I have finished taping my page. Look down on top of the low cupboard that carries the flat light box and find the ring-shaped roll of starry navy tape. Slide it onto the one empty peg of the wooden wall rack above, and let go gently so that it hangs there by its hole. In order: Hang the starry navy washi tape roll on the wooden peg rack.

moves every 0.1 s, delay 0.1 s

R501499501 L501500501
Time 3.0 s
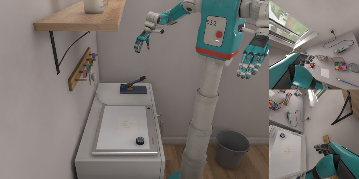C529 R513582504500600500430500429064t510492581i514569582m503570583r492570580l481569568e556551561 L575555375500600500570500571063t510508581i514431582m503430583r492430580l481431568e626547412

R501501501 L501501501
R501504501e499507498 L502504501e499504500
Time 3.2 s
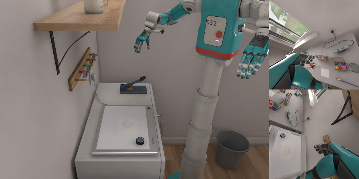C529 R513583504500600500430500429064t510492581i514569582m503570583r492570580l481569568e556551561 L575555375500600500570500571063t510508581i514431582m503430583r492430580l481431568e626547412

R501508501e500513498 L502508501e498509500
R502512501e500518498 L501513501e498514500
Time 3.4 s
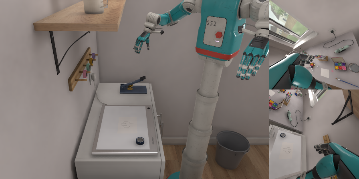C529 R513584504500600500430500429064t510492581i514569582m503570583r492570580l481569568e556554561 L575557375500600500570500571063t510508581i514431582m503430583r492430580l481431568e626549412

R502517500e499521498 L501517501e498518500
R501521500e499524498 L502521501e499521500
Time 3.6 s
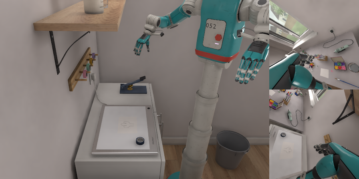C529 R513588504500600500430500429064t510492581i514569582m503570583r492570580l481569568e557558560 L575561375500600500570500571063t510508581i514431582m503430583r492430580l481431568e626553412

R501524501e500525498 L502524501e499523500
R501526501e501526498 L501526500e499524501
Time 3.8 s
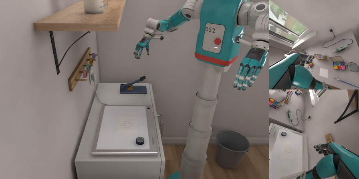C529 R513593504500600500430500429064t510492581i514569582m503570583r492570580l481569568e557564560 L575566375500600500570500571063t510508581i514431582m503430583r492430580l481431568e626558412

R501524501e500524498 L501523500e499523500
R501522501e500523498 L501522501e499522500
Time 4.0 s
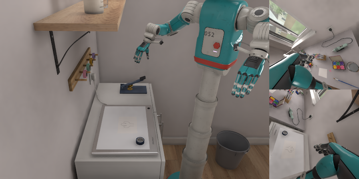C529 R513599504500600500430500429064t510492581i514569582m503570583r492570580l481569568e557569560 L575571375500600500570500571063t510508581i514431582m503430583r492430580l481431568e626563412

R502520501e499522499 L502520501e499521500
R502520501e499523499 L502520501e498521500
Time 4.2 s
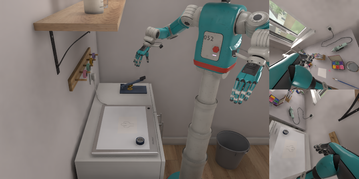C529 R513602504500600500430500429064t510492581i514569582m503570583r492570580l481569568e557571559 L575575375500600500570500571063t510508581i514431582m503430583r492430580l481431568e626565412

R501521501e499523498 L501521501e498522499
R501522500e499523498 L501522501e498522500
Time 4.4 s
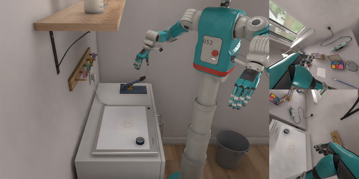C529 R513607504500600500430500429064t510492581i514569582m503570583r492570580l481569568e558576559 L575579375500600500570500571063t510508581i514431582m503430583r492430580l481431568e626570412

R501521500e499522498 L501521501e499521500
R501519501e499521499 L501519501e499520499
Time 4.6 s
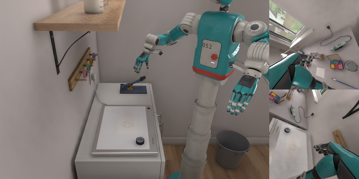C529 R513613504500600500430500429064t510492581i514569582m503570583r492570580l481569568e558583559 L575585375500600500570500571063t510508581i514431582m503430583r492430580l481431568e626577412

R501519501e498521499 L501519501e498520499
R501520501e499522499 L502521501e499522499
